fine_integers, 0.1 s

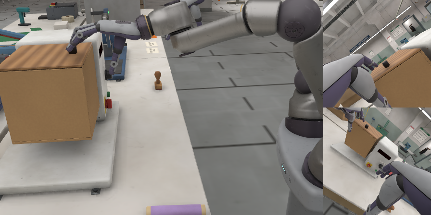R 482 -138 1167, 0 0 -100, 98 22 0, 106, tips 16 -12 136, 28 115 137, 6 116 138, -18 116 134. L 702 204 1184, 59 14 -79, -77 -18 -61, 106, tips 17 12 136, 28 -115 137, 6 -116 138, -18 -116 134. Camera 370 1066 1451, 15 -89 -42, -99 -15 -3
48234,-13830,116747,19673,24486,19,10560,1640,-1215,13572,2838,11469,13733,550,11575,13786,-1762,11578,13387,70176,20423,118438,-20184,16026,-5453,10560,1654,1216,13573,2840,-11492,13725,550,-11568,13781,-1764,-11602,13379

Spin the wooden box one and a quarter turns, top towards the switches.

48247,-13841,116741,19681,24490,15,10560,1639,-1213,13573,2838,11468,13733,550,11575,13786,-1762,11577,13388,70217,20535,118448,-20175,16014,-5496,10560,1652,1207,13576,2840,-11490,13726,550,-11557,13784,-1764,-11601,13379
